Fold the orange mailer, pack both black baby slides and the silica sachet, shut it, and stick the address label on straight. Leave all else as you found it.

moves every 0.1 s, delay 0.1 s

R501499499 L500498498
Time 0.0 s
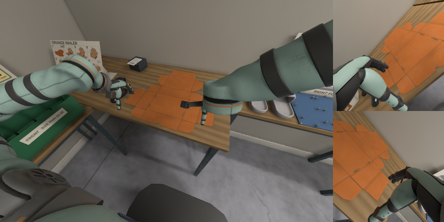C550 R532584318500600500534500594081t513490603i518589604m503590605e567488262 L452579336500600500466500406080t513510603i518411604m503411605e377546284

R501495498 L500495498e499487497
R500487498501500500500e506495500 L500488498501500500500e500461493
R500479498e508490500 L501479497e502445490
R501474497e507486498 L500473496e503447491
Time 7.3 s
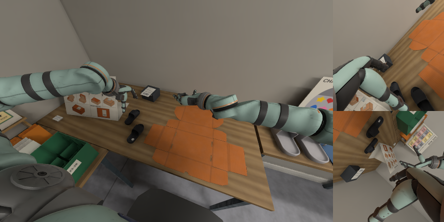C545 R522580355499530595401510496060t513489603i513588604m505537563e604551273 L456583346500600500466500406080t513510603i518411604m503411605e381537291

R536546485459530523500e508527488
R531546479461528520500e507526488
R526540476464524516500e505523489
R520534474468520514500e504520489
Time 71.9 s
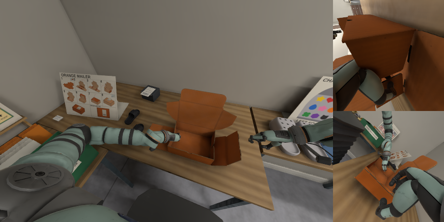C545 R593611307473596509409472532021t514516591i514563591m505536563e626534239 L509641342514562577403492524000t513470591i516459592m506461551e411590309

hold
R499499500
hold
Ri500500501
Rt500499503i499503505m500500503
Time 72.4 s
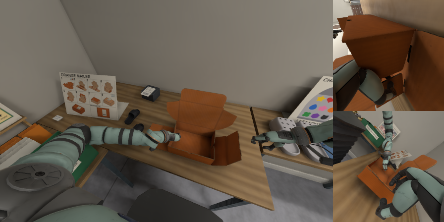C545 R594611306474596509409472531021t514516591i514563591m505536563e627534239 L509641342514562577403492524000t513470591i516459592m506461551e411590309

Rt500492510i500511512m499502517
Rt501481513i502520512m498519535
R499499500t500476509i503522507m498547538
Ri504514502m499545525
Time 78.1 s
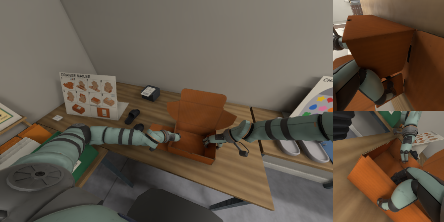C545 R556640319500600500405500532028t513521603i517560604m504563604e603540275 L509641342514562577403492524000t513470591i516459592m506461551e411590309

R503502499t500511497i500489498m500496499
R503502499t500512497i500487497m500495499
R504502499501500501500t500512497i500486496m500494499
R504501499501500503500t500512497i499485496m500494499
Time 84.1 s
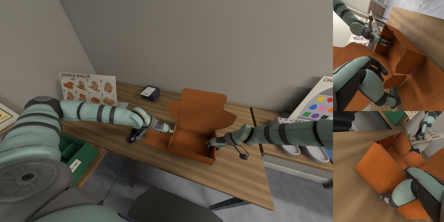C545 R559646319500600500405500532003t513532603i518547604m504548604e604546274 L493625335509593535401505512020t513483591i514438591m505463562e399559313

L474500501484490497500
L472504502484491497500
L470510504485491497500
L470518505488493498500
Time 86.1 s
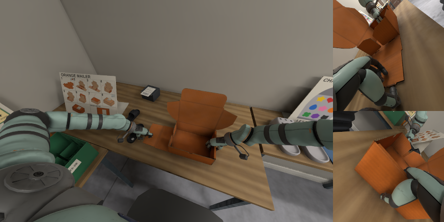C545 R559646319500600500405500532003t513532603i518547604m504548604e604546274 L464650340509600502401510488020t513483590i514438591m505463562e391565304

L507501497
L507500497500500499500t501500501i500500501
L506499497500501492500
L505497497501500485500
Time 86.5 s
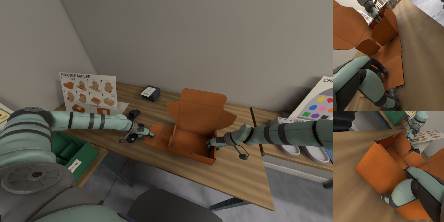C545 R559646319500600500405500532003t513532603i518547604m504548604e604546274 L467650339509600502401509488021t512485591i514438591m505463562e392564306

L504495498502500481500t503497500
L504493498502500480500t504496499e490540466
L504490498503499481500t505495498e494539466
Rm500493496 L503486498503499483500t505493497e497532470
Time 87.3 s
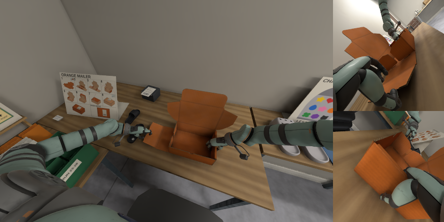C545 R560646319500600500405500532003t513531603i518546604m503547603e605546274 L469641339549587507414549490023t513487590i514438592m505463562e385585285

L521483494499500504500t504492498
L522487493499500505500
L515494495t503495500
L507500498
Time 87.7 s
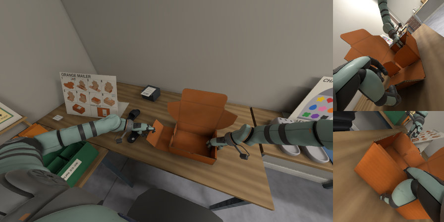C545 R560646319500600500405500533003t513531603i518546604m503547603e604546274 L475633337544590505411544489017t515480588i514438592m505463562e384579289

Lt501500502
Lt500502503
L500503500500499501500t499504504
L492509503500499505500t498505505
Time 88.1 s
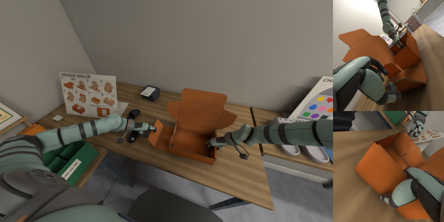C545 R559646319500600500405500532003t513531603i518546604m503547603e604546274 L475632337544590505411544489014t517477586i514438592m505463562e384579290

L484516506499500509500t498505506
L483522506499500510500t498505506
L486525505499500509500t498504504
L491525503499500508500t498503502
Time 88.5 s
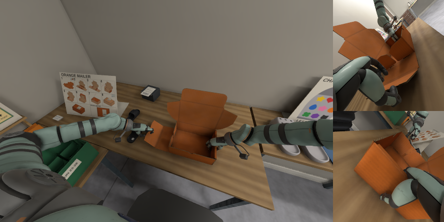C545 R559646319500600500405500532003t513531603i518546604m503547603e604546274 L469638339533594504406533488019t515483592i514438592m505463562e384576291

L496522502500500506500t499501500
L504512498t500499498
L512502495500500499500t501498497
L515495494500500497500
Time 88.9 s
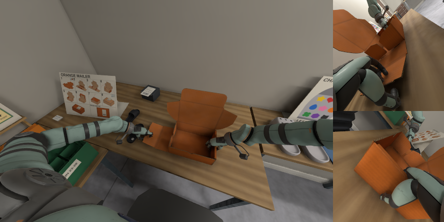C545 R559646319500600500405500532003t513531603i518546604m503547603e604546274 L467648339525597503404526488022t513485593i514438592m505463562e386579292

L513490495501500497500e501497503
L510486496501500497500
L509482497500500497500
L509480496500500497500
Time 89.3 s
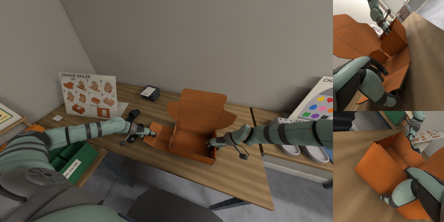C545 R559646319500600500405500532003t513531603i518546604m503547603e604546274 L473645337530595504405530489020t514484590i514438592m505463562e387579293

L509478496
L510477496500500498500
L510477496500500497500t500499500
L513477496500500497500
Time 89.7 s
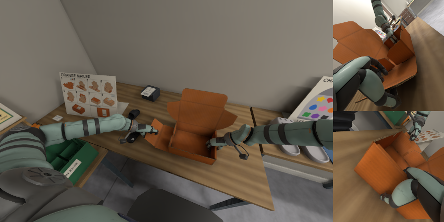C545 R559646319500600500405500532003t513531603i518546604m503547603e604546274 L477635336533594504406533489021t514484590i514438592m505463562e386574295

L516476494500500497500
L518476493500500497500
L519477493501500497500
L520479493501500496500e506490511
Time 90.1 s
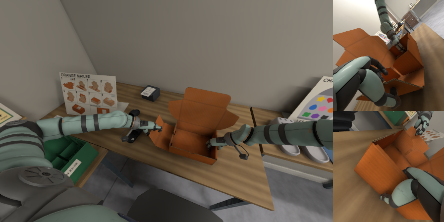C545 R559646319500600500405500532003t513531603i518546604m503547603e604546274 L483625333537593505408537489020t513484591i514438592m505463562e386569297

L522480492500500495500
L525483491t501497499
L527487490m500501500
L528490490
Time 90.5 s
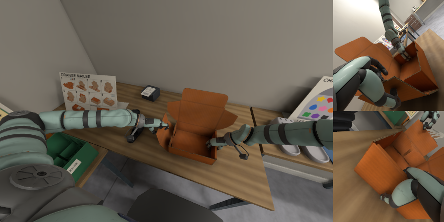C545 R559646319500600500405500532003t513531603i518546604m503547603e604546274 L493617330541591505410542489022t513485591i514438592m505463563e389564303

L529492489
L529495489t502495498
L528498490
L528503491t504494497m500502499
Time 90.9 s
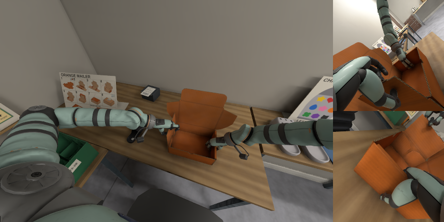C545 R559646319500600500405500532003t513531603i518546604m503547603e604546274 L505614326541591505410542489023t512486592i514438592m505462563e396568309

L528509491t505492496
L523516492500499502500
L517520494499500506500
L511521496499500508500t501499500
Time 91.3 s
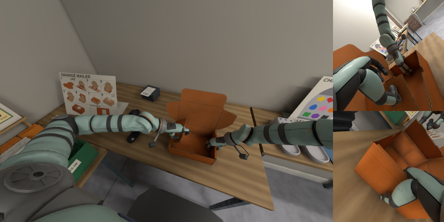C545 R559646319500600500405500532003t513531603i518546604m503547603e603546274 L517618322540592505409540489017t515481588i514438592m505464563e406581311

L506518498499501508500t500500501m500499500
L500507505500508505500t500502502
L495495513500514502500
L492489518500516500500t499503502
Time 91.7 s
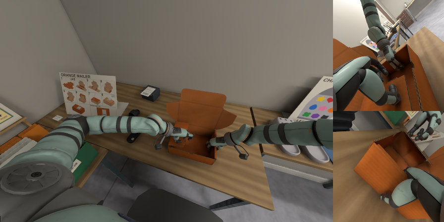C545 R559646319500600500405500532003t513531603i518546604m503548603e603546274 L519625322530595502405530494016t516480589i514438592m505463562e412580315

L492487520500516500500t498503502
L492485519500517500500t498503502
L491482517500517499500t498503501
L483475516500513499500
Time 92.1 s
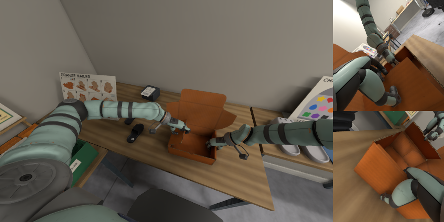C545 R558646319500600500405500532003t513531603i518546604m503548603e603546274 L516620330529596495406530518019t514483591i514438592m505463562e413568320

L474471515499508500500
L467474514500504500500
L461479514500502501500
L457487514500500502500t500499500e478484489
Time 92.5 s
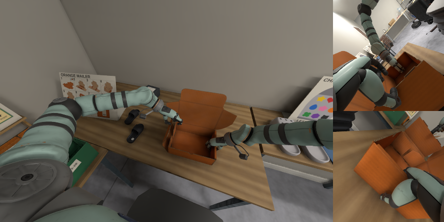C545 R558646319500600500405500532003t513531603i518546604m503548603e603546274 L505610336529595491410531531021t513485591i514438592m505463562e408565318

L455495515501500503500
L455502515
L456508515
L457510514
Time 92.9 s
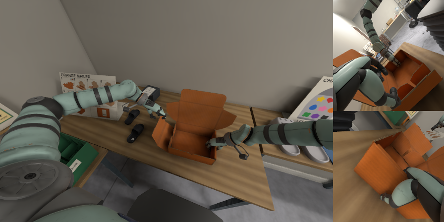C545 R559646319500600500405500532003t513531603i518546604m503548603e604546274 L486607343527596491409528532021t513484591i514438592m505463562e398560312

L461510513e490509489
L476506508e495511493
hold
hold
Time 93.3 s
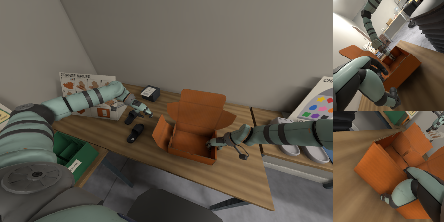C545 R559646319500600500405500532003t513531603i518546604m503548603e604546274 L470612349527596491409528532021t513484591i514438592m505463562e393563307

L501498499
hold
Lt501501502i500497504m500500503
Lt501508510i500488511m499496519
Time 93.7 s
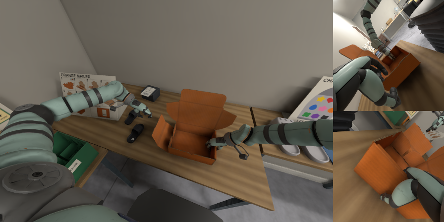C545 R559646319500600500405500532003t513531603i518546604m503548603e604546274 L470612349526596491409528531021t513484591i514438592m505463562e393563307

Lt501518513i502479512m498478536
Lt499524509i503478507m499456537
Lt500518503i502488502m499457523
Lt499509500i503495500m500469508
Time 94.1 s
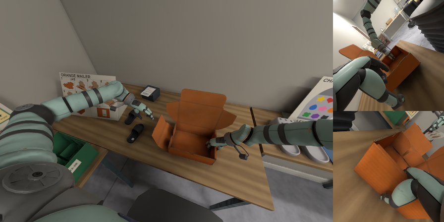C545 R559646319500600500405500532003t513531603i518546604m503548603e604546274 L470612349526596491409528531057t514500604i515417605m504445598e393563307

Lt499504499i502498500m500483501
hold
L501501499t500497501i500505501m500502499
L502509498499499499500t500491501i500511501m500511499e501511498
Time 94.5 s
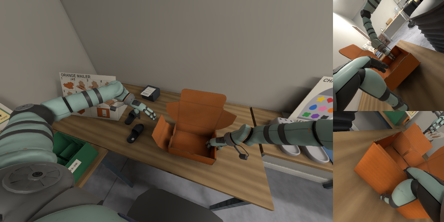C545 R559646319500600500405500532003t513531603i518546604m503548603e604546274 L470612349526596491409528531080t513510603i518411604m503411606e393563307

L502518496499499498500t500489501i500511501e502521496
L502521495499499497500t500495501i500502500m500501500
L503521496499499497500t500483501i500509500m500504500
L506520495499499497500t500498499i500501499m500502500
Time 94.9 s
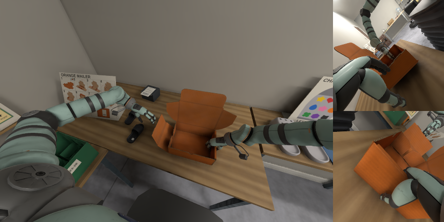C545 R559646319500600500405500532003t513531603i518546604m503548603e604546274 L470619347529595490410531530066t513501605i518422606m504421605e394569306

L510516494500499497500t500490500i500505500m500505500
L518507492500499497500t500507499i500497499m500501500
L527498490t500504499
L530495490499500498500t500505499
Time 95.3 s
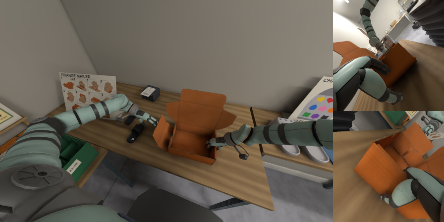C545 R559646319500600500405500532003t513531603i518546604m503548603e604546274 L475626345534593490411535528056t513493605i518426606m504424605e396576305

L531496490499500497500
L531497490499500496500m500499500
L530498490499500496500e513509506
L530500490499500495500e514510506
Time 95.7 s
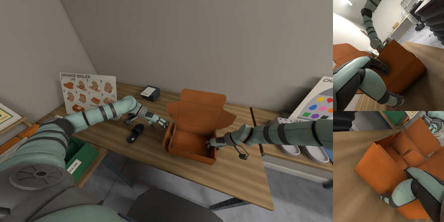C545 R559646319500600500405500532003t513531603i518546604m503548603e604546274 L489624341538592488412540528061t513498604i518424605m504424605e400580307

L530502490498500494500i500499500
L528504491498500495500
L525507491499500497500
L521509492501500502500
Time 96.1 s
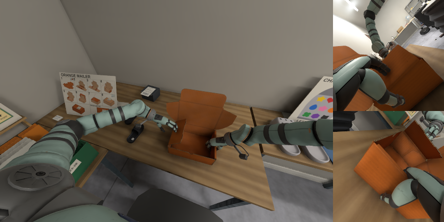C545 R559646319500600500405500532003t513531603i518546604m503548603e604546274 L502625336545588485416547527061t513498604i518423605m504424605e407585309

L517511494503500509500
L512510496505500514500
L508508497506500516500
L505507498506500517500
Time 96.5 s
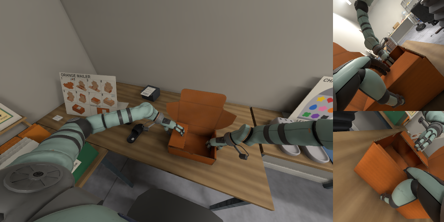C545 R559646319500600500405500532003t513531603i518546604m503548603e604546274 L509630334535593489411536528062t513498604i518423605m504422605e412584313

L504507498505500518500
L504507499505499518500e519478517
L504506499505499516500e520480515
L502503499504500510500
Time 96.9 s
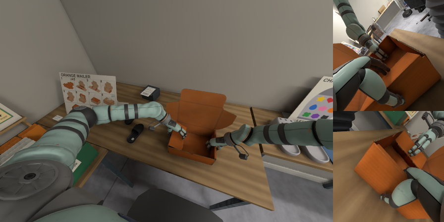C545 R559646319500600500405500532003t513531603i518546604m503548603e604546274 L510634334509600497405509530062t513498604i518423605m504422605e419575320

hold
Li500501500
Lm500501500
Lt500496500
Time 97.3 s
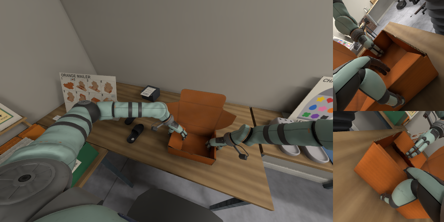C545 R558647319500600500405500532003t513531603i518546604m503548603e603546274 L510636334500600500405500530062t513498604i518423605m504422605e422572322

L500501499t500494500m500500501
L500503499t500494500m500499500
L501504500t500498500i500502500m500501500
L501504500t500493500i500506500m500504499
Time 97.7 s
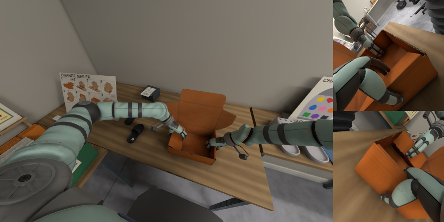C545 R558647319500600500405500532003t513531603i518546604m503548603e603546274 L510636334500600500405500530059t513495604i517423605m504422606e422573322

L499503500m500504500
L498502500t500490500i500506500
L498502501t501489500i500506500m500503500
L497502501t501489500i500507501m500504500
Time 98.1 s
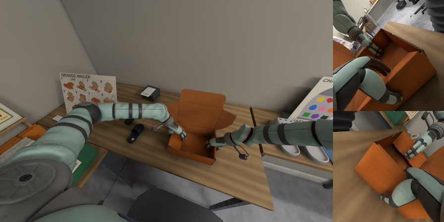C545 R558647319500600500405500532003t513531603i518546604m503548603e603546274 L510638334500600500405500530053t512492604i517427605m504426605e422574322

L497502501t501488499i500508500m500505500
L498502501t501488499i500509500m500504500
L498502501t500488498i500509499m500505499
L498502500t500486498i500510499m500505499
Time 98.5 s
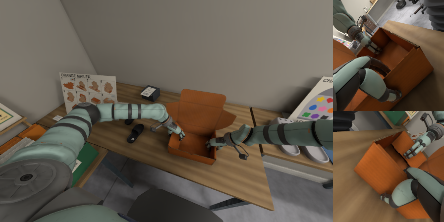C545 R559647319500600500405500532003t513531603i518546604m503548603e604546274 L509639335500600500405500530041t513486604i518433605m504431605e421574321

L498502500t500486497i500510498m500506499
L499501500t501485497i500510498m500505500
L499502500t501485497i500509498m500505500
L499502500t501484496i500509498m500504499
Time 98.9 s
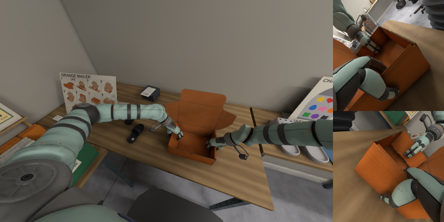C545 R559647319500600500405500532003t513531603i518546604m503548603e604546274 L507640335500600500405500530028t513479603i518440605m504437604e421575321

L499502501t501484496i499511498m500504499
L498503501t501484495i499512497m500505499
L498503501t501484495i499513497m500505499
L498504501t501484495i500515496m500506499
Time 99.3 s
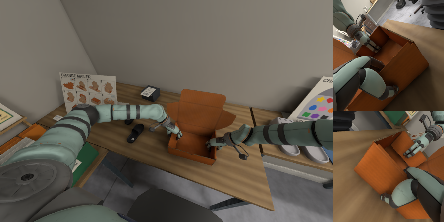C545 R559647319500600500405500532003t513531603i518546604m503548603e604546274 L506641336500600500405500530022t514475603i518440605m504440604e420575321

L497503501499500498500
L497502501498500495500t501484495i499516495m500507498
L497501501498500494500t501483495i499517495m500508498
L497500501499500494500t501483494i499518494
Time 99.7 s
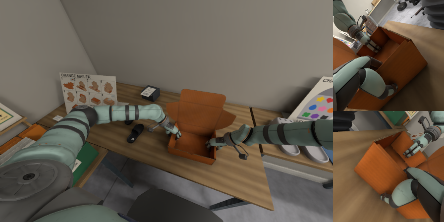C545 R558647319500600500405500532003t513531603i518546604m503548603e603546274 L505641336504600499405504530017t514472602i518442605m504441604e418576320

L497500501499500494500t501483494i499520494m500509497
L497500501498500495500t501482493i499521492m500511496
L497499501499500497500i499522492
hold
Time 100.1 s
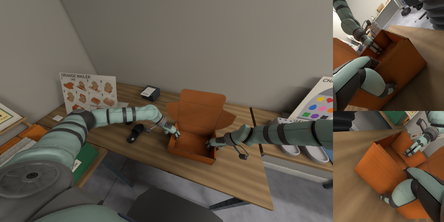C545 R558647319500600500405500532003t513531603i518546604m503548603e603546274 L504641336512599496405512530014t513469602i517442605m503441605e416579317

Lt502482493i499523491m501512495
hold
Rt505530483m501492497 Lt502481492i500524490m501512495
hold
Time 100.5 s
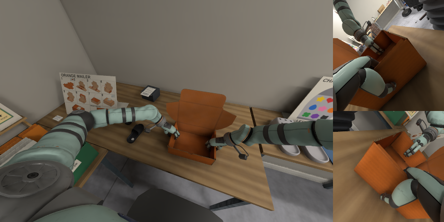C545 R558647319500600500405500532003t513531603i518546604m503548603e603546274 L504641336513599496406513530012t513467602i515443605m504443605e415579317

L500499501t503480490i503524490m500512495
Lt504480491i504521492
L499502501499499498500t503484493i503518493m500509496
L499506500499499496500t501489496i502515495m500507497
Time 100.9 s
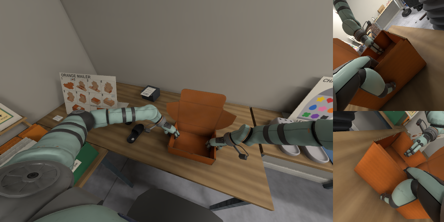C545 R558647319500600500405500532003t513531603i518546604m504548603e603546274 L504641336513599496406513530010t512467602i515445605m503444604e415579317

L499508500499500495500t501492497i502513495
L499511499498500495500t500495499m500506498
L499513499498500496500t500496499i500512496m500505498
L499513499499500497500t500496499i500509497m500503499
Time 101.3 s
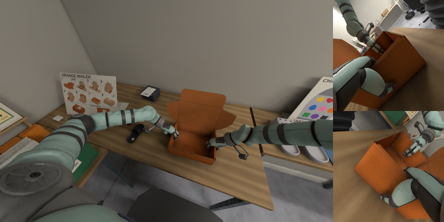C545 R559647319500600500405500532003t513531603i518546604m504548603e604547274 L504643337520598494407520529007t512467601i518447604m503446603e415583315

L499511499499500498500i500508498m500502499
L499511499t502492497i499505499m500499501
L499512500i499504499
Rt506530483m500492495 L499514500t502492498
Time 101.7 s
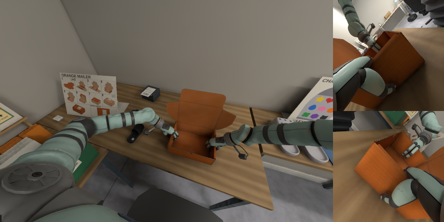C545 R558647320500600500405500532003t513531603i518546604m504548604e603547275 L504645337523597493407524529007t512468602i518449603m503447602e415586314

L499515499t502493498
L499516499
L499516499
hold
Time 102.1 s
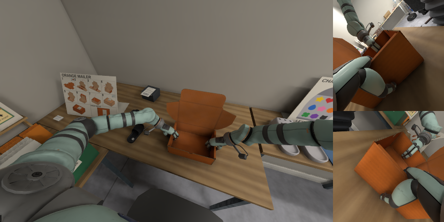C545 R559647320500600500405500532003t513531603i518546604m504548603e603547275 L504646338522597493407523529007t513468602i517450603m503446603e415586314

L500513499501501504500
L501512498503501511500
L503510498504500514500t501491498i500505499m500502500
L504509497504500515500
